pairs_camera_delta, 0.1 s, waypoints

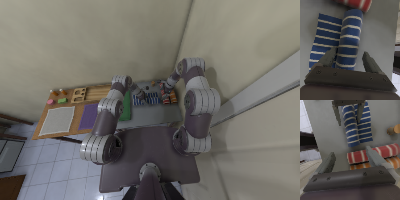R 109 -54 889, -31 50 81, -8 -86 50, 94. L -31 4 993, 49 50 71, 8 79 -61, 82. Base. Camera 913, 0 -49 -87

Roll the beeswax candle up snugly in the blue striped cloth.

R: position x=+0 y=+0 z=+0 | L: position x=+0 y=-1 z=+1 rotation rx=+5.8 ry=-0.6 rz=+0.0 | base forward=+0 left=+0 turn_left=+0.0
